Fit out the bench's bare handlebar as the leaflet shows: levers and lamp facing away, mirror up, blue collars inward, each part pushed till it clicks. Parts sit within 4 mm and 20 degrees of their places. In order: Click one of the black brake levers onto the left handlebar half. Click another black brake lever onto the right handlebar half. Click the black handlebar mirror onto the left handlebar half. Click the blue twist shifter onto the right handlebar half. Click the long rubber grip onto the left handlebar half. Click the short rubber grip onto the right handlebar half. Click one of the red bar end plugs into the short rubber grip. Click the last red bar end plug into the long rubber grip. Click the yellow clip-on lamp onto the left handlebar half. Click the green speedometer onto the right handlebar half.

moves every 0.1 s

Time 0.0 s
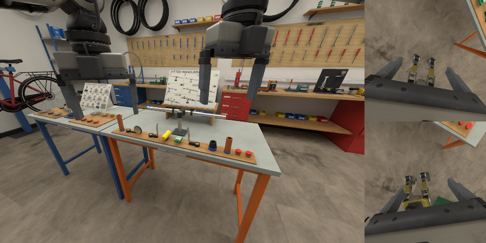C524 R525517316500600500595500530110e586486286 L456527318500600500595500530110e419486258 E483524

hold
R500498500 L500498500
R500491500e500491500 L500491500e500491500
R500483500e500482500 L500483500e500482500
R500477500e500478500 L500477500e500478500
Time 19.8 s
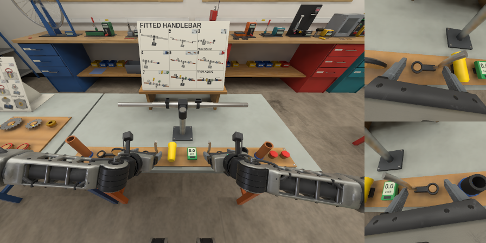C546 R535615316490572569599500514092e611570262 L465615316511572569599500485092e389557275 E500546

R500513500 L500513500
R499509500 L500509500
hold
R500501500
hold
hold
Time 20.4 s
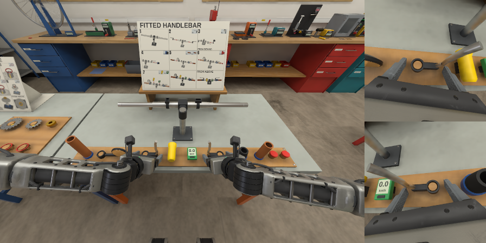C546 R535620316490572569599500514092e610572262 L465619316511572569599500485092e390559274 E500546

R501500500500500500460 L500500500500500500460
R500500500500500500460 L500500500500500500460
R500500500500500500460 L500500500500500500460
R500500500500500500460 L500500500500500500490
R500500500500500500490 L500500500500500500490
R500500500500500500490 L500500500500500500490
R500497500500500500490 L500497500
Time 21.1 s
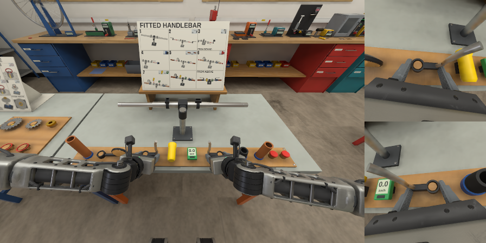C546 R535620316490572569599500514067e610572262 L464619316511572569599500485067e390559274 E500546

R500491500 L500492500
R500485501 L500485500
R500481501 L500481501500499499500e497490503
R502481504498502504500 L498481505498498496500e493486500
R504485511494506509500 L494485511494495490500e488482494
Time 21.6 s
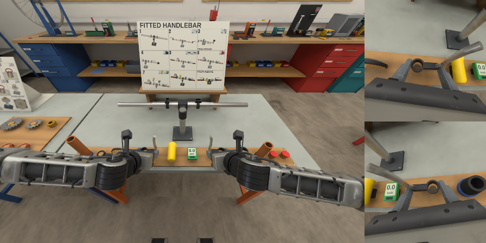C546 R536612317490572568599502513067e612569263 L464612317512572568599497486067e388555274 E500546

R506490515490508512500 L492490516492493486500
R507494516490508514500 L492494518492493485500
R509495516490508514500 L491496517491493485500
R513494516490509514500 L490496517491492485500
R516492516491509514500 L486495518491492485500
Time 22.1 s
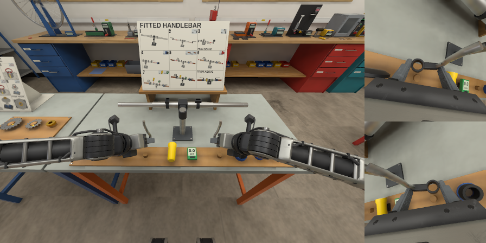C546 R540608325480581556596528494067e616562263 L459608326524578558595469503067e381547269 E500546

R521489515491509514500 L482493518491492485500
R525486515491509514500 L478491517492491486500
R529484514491508515500 L474489517492491486500
R532482514492508515500 L468488517491491486500
R535479514492509515500 L462486517491490486500
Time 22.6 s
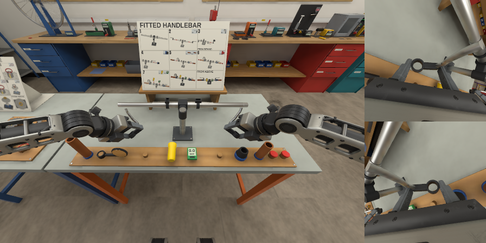C546 R555600334466582547582550473067e623551256 L446603335536579550581447525067e376540260 E500546

R537478514492510514500 L459485517491490486500
R538478514492510514500 L457484517491490486500
R537480515492509515500 L459484518491490487500
R535482516491509515500 L464486518491490487500
R530484517491509515500 L471487518491490486500
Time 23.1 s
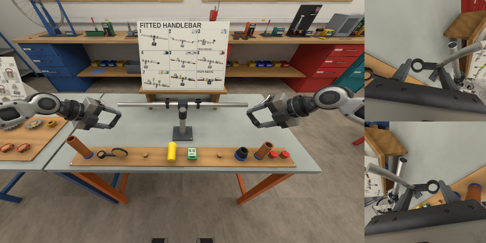C546 R575589342452577541559563450067e626544252 L424595345547576545559435548067e373537254 E500546

R525486517492509514500 L476489518491491486500
R521490519492509514500 L482490518491491486500
R516493521491509514500 L488492519490491486500e507502519
R511498522491510514500 L492494520490492486500e509503522
R506501524491510514500 L497494521491492486500e510505521
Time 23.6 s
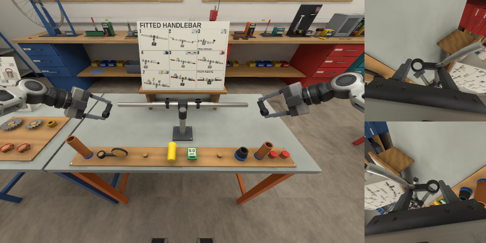C546 R585584353439569539531566431067e623548259 L415590355560569541531434568067e376538262 E500546

R501504524491509514500 L500495520491492486500e511506521
R498505525491509513500 L501496520490492486500
R495506524491509512500 L503496519491492486500
R491505521492508511500 L507496517492493488500
R489504515495506507500e490502514 L510497512494495492500
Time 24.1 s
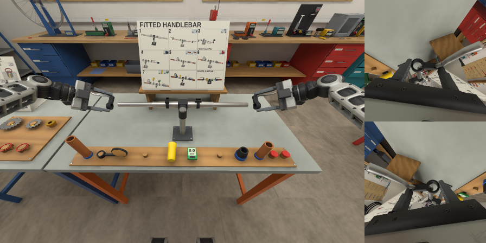C546 R584586366429559538503557418067e614554273 L416587366571559539503442582067e383541274 E500546

R490501507498503503500 L510498506
R493500501 L507499501500499499500
hold
hold
hold
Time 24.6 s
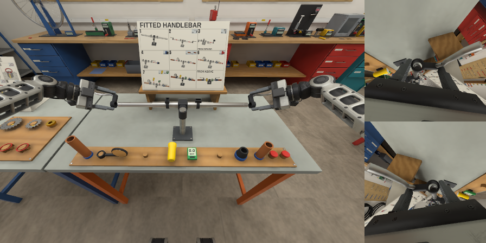C546 R581587367429558539500555417067e613554274 L419587368572557539499444583067e384542275 E500546

R497500500 L503500500500501500500
R493501499500499500500 L506500500
R491501499 L507501500
R491500500 L508500499
R491499500 L509500499
